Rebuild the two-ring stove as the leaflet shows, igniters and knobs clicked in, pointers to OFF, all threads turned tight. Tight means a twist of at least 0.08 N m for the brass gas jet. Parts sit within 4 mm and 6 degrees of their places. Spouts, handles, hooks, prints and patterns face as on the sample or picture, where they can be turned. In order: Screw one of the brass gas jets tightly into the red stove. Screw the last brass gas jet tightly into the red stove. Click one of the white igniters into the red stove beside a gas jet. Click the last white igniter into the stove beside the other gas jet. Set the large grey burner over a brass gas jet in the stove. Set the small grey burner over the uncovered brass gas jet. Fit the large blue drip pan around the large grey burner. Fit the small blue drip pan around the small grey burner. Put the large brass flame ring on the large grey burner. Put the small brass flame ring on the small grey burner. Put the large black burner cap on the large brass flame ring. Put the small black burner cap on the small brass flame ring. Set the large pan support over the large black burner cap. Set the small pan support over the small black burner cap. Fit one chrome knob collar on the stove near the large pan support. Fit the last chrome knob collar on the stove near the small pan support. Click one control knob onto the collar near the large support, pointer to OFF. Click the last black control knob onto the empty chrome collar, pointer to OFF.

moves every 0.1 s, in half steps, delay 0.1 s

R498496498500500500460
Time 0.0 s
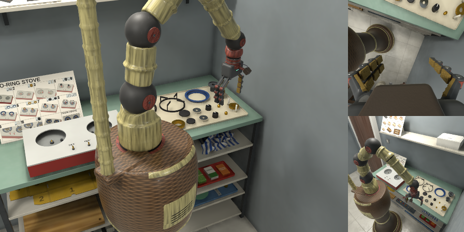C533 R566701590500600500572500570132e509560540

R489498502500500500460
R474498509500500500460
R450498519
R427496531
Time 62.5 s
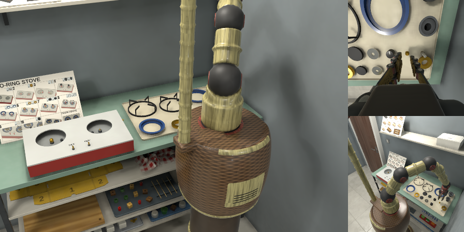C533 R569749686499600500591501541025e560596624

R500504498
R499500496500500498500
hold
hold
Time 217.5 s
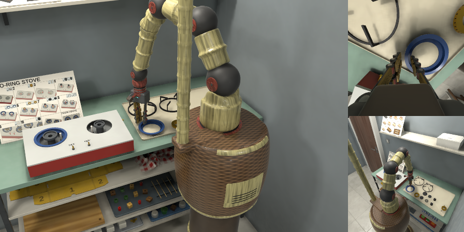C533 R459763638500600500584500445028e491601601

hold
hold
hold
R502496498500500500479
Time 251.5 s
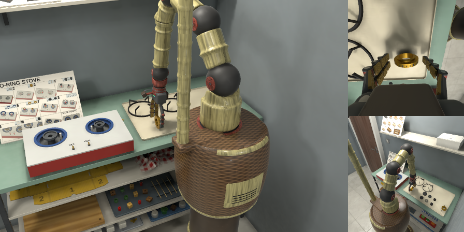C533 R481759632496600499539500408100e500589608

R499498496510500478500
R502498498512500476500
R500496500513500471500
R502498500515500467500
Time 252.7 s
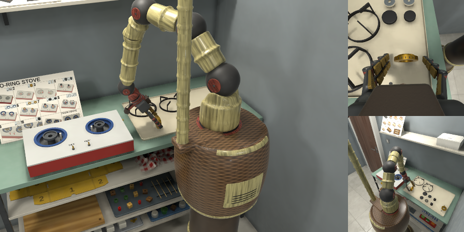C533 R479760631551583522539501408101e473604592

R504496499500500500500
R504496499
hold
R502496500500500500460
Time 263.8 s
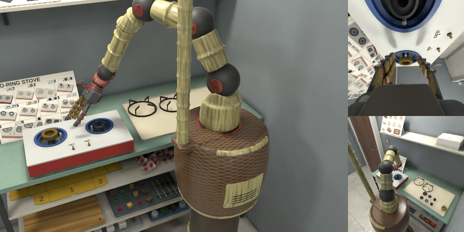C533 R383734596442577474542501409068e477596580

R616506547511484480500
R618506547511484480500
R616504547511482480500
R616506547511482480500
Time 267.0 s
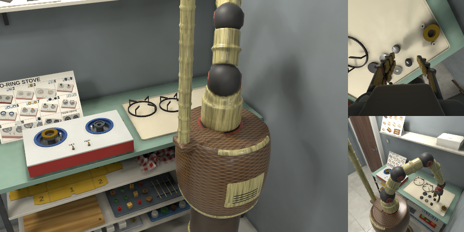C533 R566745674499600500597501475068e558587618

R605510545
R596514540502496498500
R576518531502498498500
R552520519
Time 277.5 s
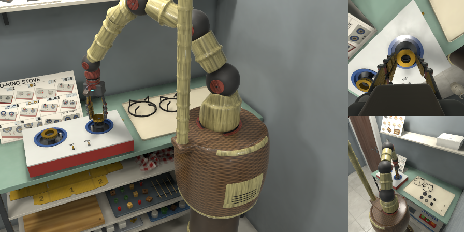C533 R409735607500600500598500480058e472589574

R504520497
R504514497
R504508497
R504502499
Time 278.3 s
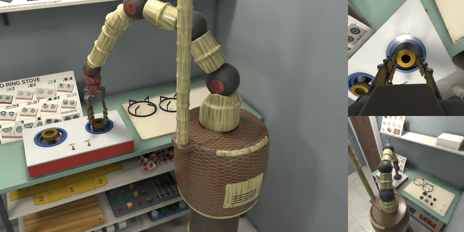C533 R409742607500600500598500480058e470593575

hold
hold
hold
hold
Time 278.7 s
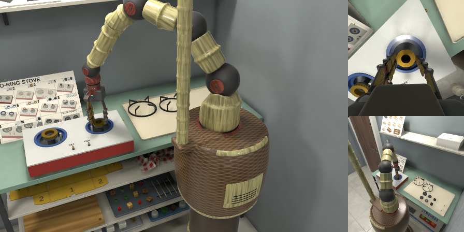C533 R409742607501600500598499480062e469593575

hold
R504496497
hold
hold
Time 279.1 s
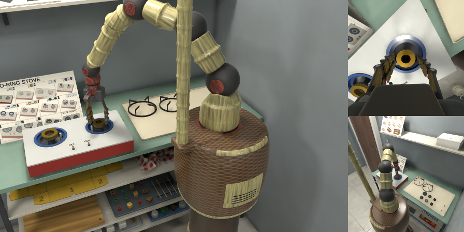C533 R408742607501600500598499480070e469593575

hold
R504482499500500502506
R509468503
R524464512500498502500
R548472522500496500500
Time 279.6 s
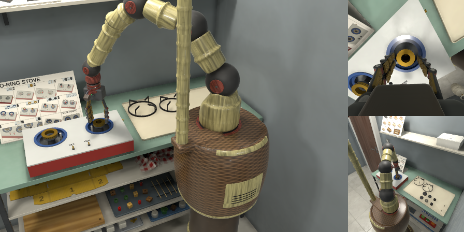C533 R409740607500600500598500480070e471591575

R573484536500490500500
R589490547500484500500
R600500552500476500500
R602502551500470500500
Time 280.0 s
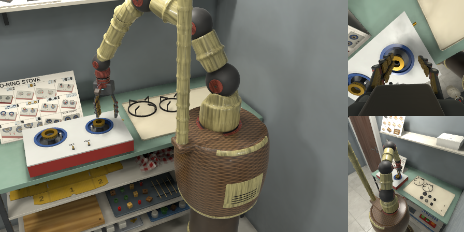C533 R421737614499600500599501486076e478586579

R602506551500468500500
R602506551500468500500
R602506551502466498500
R602506551502466498500
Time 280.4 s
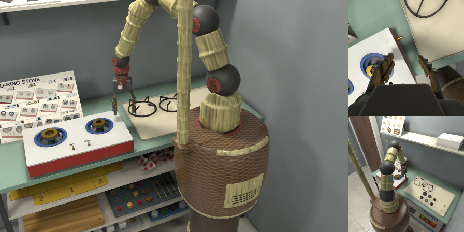C533 R439738623499600500600501505076e488583586

R602506551502466500500
R602506551500468500500
R602508551500468500500
R602508551502466498500
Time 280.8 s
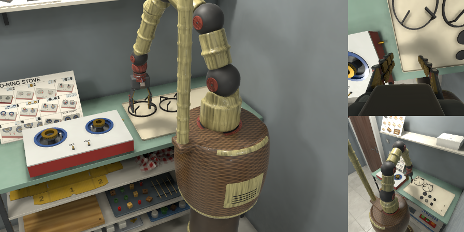C533 R459740634499600500596501528076e499581593

R602508551502466498500
R601506554502466498500
R600506552502466500500
R601506554502466500500
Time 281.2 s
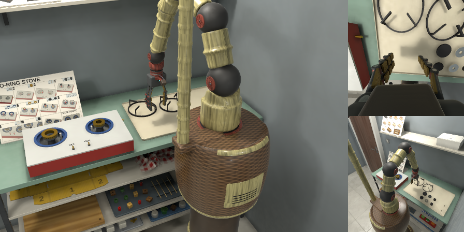C533 R480742644499600499587501550076e509582601

R602508551502468500500
R600510552502472498500
R596516548502478498500
R587518544500484498500
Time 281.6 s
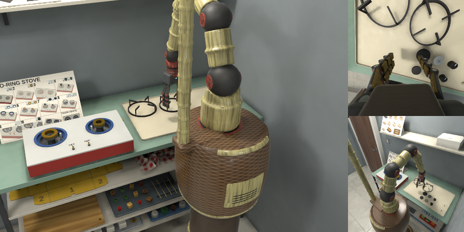C533 R503744656499600500572501570076e521584608

R567520533
R545520523
R524518510
R509510503502500500500
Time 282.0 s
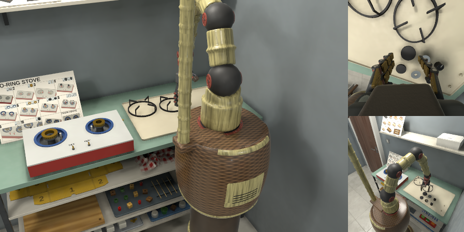C533 R517749664499600499566501575076e529588615

R502504498
R500498498
hold
hold
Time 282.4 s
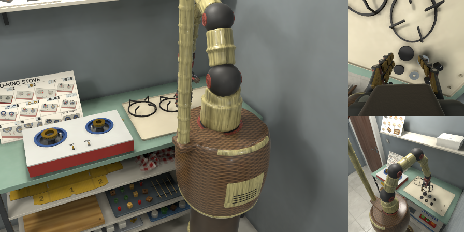C533 R518751664499600500566501575076e530590616

hold
hold
R500498498
hold
hold
R500496498
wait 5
R504514497502500498500
R506530497
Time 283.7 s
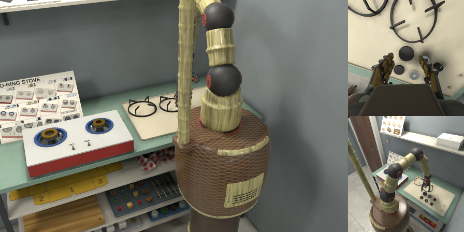C533 R518751664499600500566501575076e529590616

R505546495
R502548500
R502542498
R502530498
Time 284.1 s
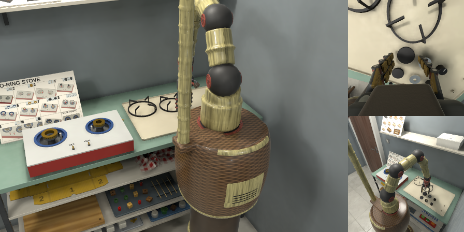C533 R518759664500600500566500575076e528596619

R502518498
R502510498
hold
hold
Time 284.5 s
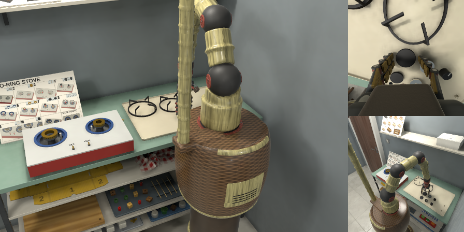C533 R518765664500600500566500575076e528600621

R500498498500500500476
hold
hold
R502496498
hold
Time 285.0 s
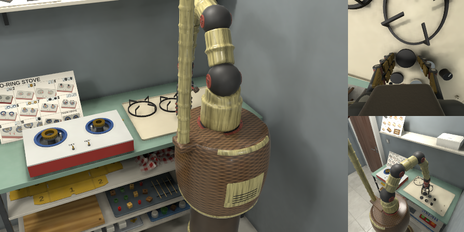C533 R518765664500600500566500575069e528600621

hold
hold
hold
hold
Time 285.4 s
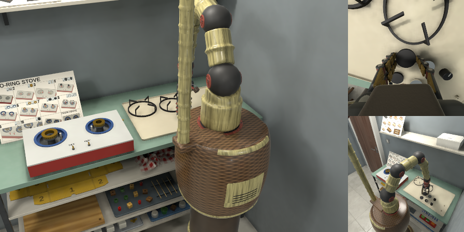C533 R518765664500600500566500575063e528600621

hold
hold
hold
R502478498
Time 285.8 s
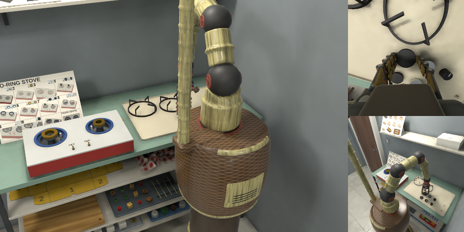C533 R518765664500600500566500575062e528600621

R502458498
R500432500500500502500
R498422498
R484422491
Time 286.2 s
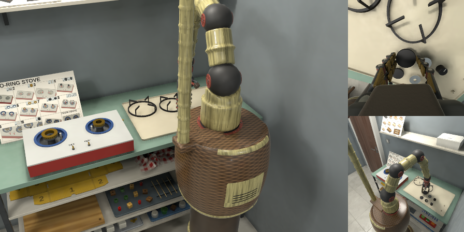C533 R518756664500600500566500575062e529595618

R464432482
R437448466
R414458458
R402472448
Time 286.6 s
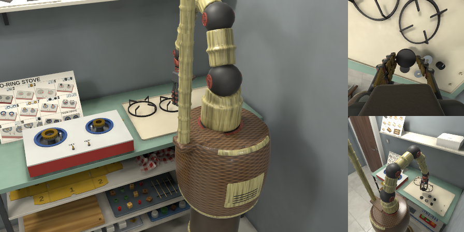C533 R509744660500600500566500575062e526584610

R397478447
R399484444
R397484447
R400486448
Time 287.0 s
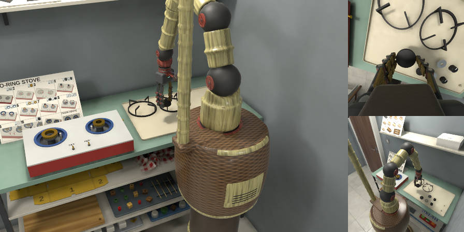C533 R488740649500600500566499575062e514581603

R400486448
R400486448
R397486447
R397488447
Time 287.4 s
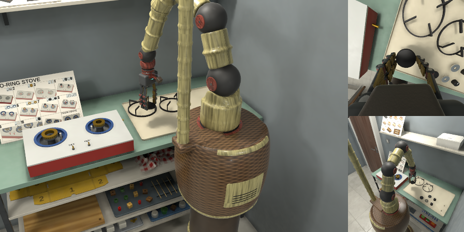C533 R468738639500600500566499575062e503580595

R399488446
R400486448
R400486448
R398486449
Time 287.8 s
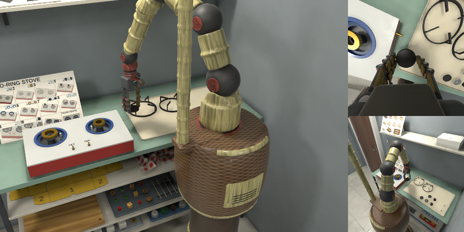C533 R447736629500600500566500575062e493581588

R398486449
R398486449
R399486446
R399484446
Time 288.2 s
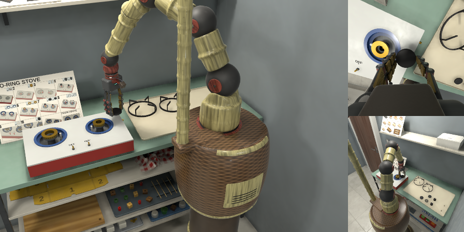C533 R425734619500600500566500575062e483584581

R402484448500500500500
R400486448
R400486448
R400486448
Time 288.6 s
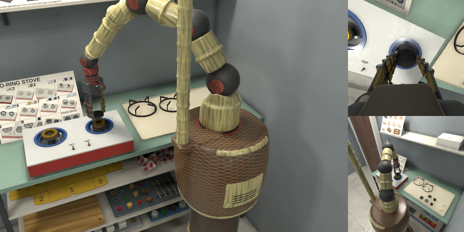C533 R404732608501600500566499575062e473588574

R400484448
R402486448
R400486448
R400486448
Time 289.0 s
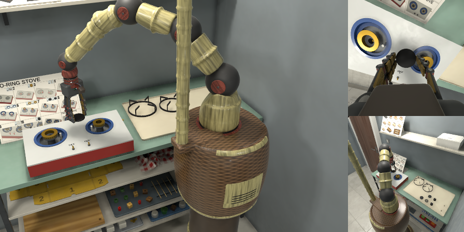C533 R384730598501600500566499575062e463595568

R400488448
R406492449
R415498452
R433504463
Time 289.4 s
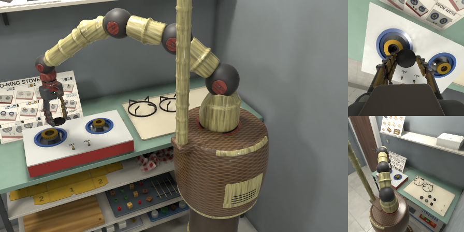C533 R363729588501600500566499575062e453606563

R455510475
R480510487
R495504495
R504500497
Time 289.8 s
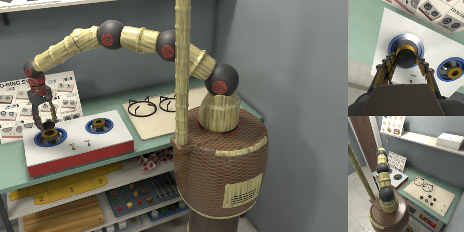C533 R354731584501600500566500575062e447616560

hold
hold
R502496500
hold
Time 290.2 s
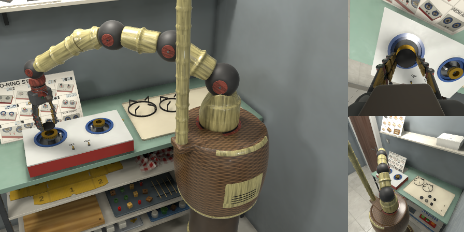C533 R354732583500600500566500575062e447617560

hold
hold
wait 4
R506494499
R508494499
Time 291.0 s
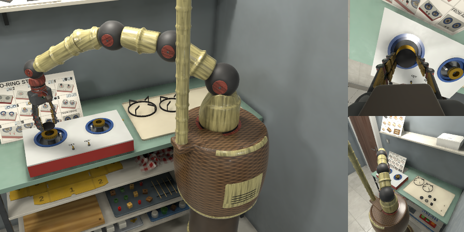C533 R354732584500600500566500575062e447617560

hold
hold
hold
hold
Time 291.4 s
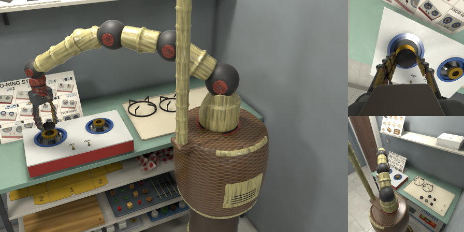C533 R354732584500600500566500575062e447616560

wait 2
R504508497
R502520498
R502530498
R502524500500502502500
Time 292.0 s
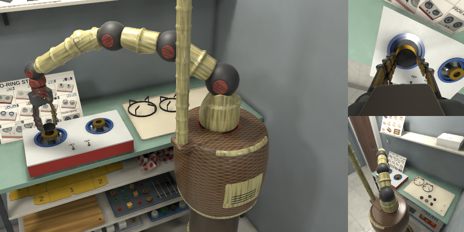C533 R354734583500600500566500575062e447618560

R506520499
R506512499
R504506499
R504504499
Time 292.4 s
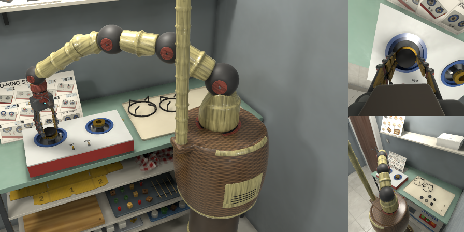C533 R354739583500600500567500574062e446621560

hold
hold
hold
R504496497500500500511
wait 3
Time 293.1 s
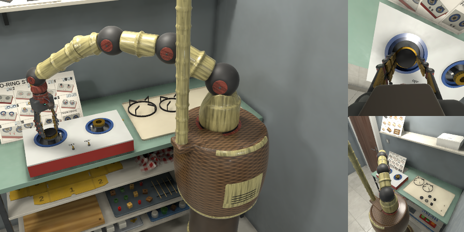C533 R354740583500600500567500574062e446622560

hold
R504496499
hold
hold
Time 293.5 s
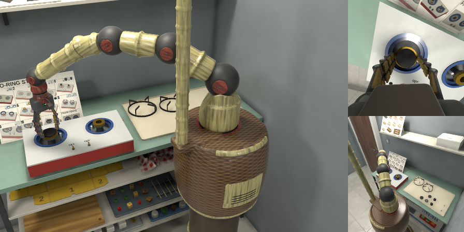C533 R354741583500600500567500574073e446622560

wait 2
R504478499500500500489
R508460501
R528448507
R554454517
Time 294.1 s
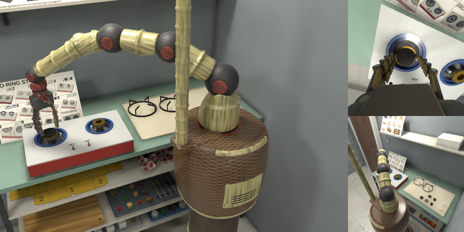C533 R354736584500600500567500574073e446620560

R580466529
R599480534
R610494538
R610502538
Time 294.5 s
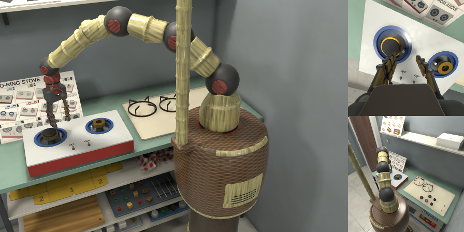C533 R371731590499600500567500574062e454605563

R610506538500502498500
R610508536
R610506538
R610506540
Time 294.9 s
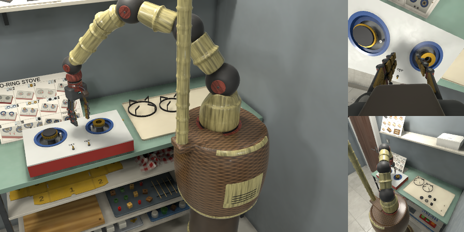C533 R393733597499600500568501574062e464594567

R610506538500502500500
R610508538
R610506538
R608506538502502498500
